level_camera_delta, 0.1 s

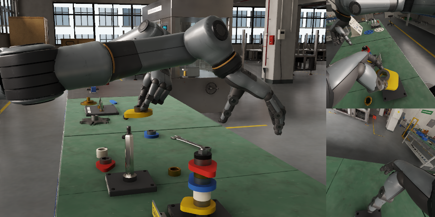R 199 184 778, 0 97 26, 98 5 -20, 96, tips 17 -13 122, 29 106 123, 6 107 125, -18 107 121. L -56 187 978, -45 89 -11, -38 -8 92, 20, tips 17 -22 123, 26 -71 125, 6 -45 64, -14 -43 56. Base. Camera 415, 0 20 98, 100 0 0

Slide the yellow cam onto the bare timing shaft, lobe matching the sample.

R498498500500500500500 L498498500500500500485t506477494i498522493m500500500r500500500 B513500475
